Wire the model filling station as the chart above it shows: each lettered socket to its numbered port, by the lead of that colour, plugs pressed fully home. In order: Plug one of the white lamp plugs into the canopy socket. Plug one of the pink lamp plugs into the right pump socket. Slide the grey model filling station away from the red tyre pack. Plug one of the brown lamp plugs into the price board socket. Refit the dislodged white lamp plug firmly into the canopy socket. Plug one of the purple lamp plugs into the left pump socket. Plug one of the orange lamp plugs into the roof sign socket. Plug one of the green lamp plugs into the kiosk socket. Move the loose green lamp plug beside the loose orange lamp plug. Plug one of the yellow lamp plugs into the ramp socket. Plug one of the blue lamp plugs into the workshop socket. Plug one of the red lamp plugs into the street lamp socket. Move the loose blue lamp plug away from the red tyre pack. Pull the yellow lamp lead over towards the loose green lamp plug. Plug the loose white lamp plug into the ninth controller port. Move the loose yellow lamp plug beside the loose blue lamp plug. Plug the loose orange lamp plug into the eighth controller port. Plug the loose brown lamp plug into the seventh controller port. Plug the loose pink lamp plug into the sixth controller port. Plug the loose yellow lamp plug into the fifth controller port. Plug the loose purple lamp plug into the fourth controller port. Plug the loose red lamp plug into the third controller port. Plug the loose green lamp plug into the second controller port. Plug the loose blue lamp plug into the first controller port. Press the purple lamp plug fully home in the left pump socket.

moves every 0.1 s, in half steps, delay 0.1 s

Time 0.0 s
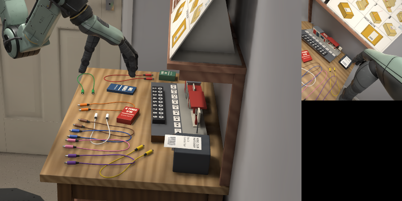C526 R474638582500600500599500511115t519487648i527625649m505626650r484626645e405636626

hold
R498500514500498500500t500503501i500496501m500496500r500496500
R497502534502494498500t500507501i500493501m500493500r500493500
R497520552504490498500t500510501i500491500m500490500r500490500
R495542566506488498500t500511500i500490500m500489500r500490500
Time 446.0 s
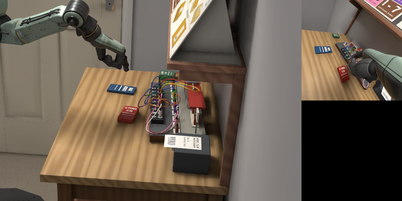C526 R467672655500600500588500548000t542593614i537632645m507548577r486545571e367642670

R474508504
R490504502500498502500
hold
hold
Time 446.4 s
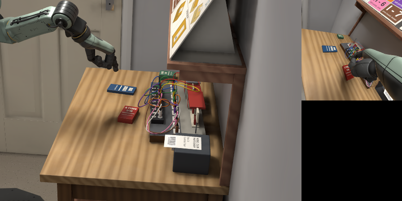C526 R462673655500600500587500550000t542593614i537632645m507548577r486545571e364641672

hold
Rt499493509i498499500m500499505r500500501
Rt496467528i495497502m500500526r500496516
Rt489434536i492495503m499531561r499511553
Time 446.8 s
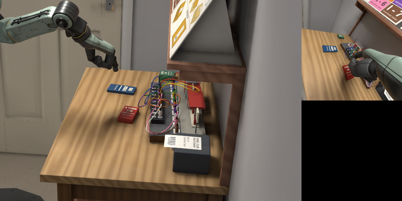C526 R462673655500600500587500550000t541589619i536631646m507547580r486545572e364641672

Rt483409525i492492504m499569565r497555571
Rt484435510i495496502m499567542r498575555
Rt488456496m499542511r499564521
Rm500521500r500535500
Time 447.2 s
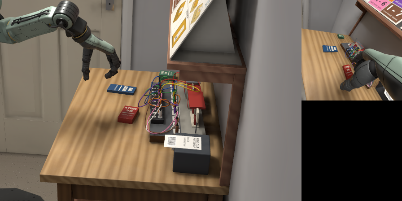C526 R462674655500600500587500550090t526505652i528625649m506604650r484590646e364641672

Rt497490497r500515497
hold
hold
Rr500501500
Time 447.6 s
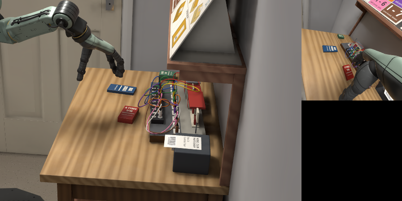C526 R462673655500600500587500550115t519487647i527626649m505625650r484626645e364641672

hold
hold
hold
hold
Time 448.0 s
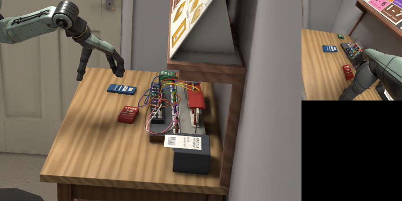C526 R462673655500600500587500550115t519487647i527626649m505625650r484626645e364641672

hold
hold
hold
hold
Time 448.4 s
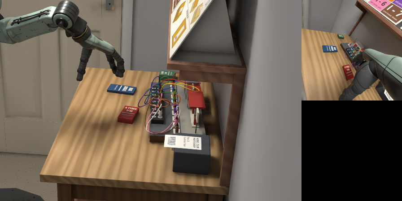C526 R462673655500600500587500550115t519487647i527626649m505625650r484626645e364641672

done
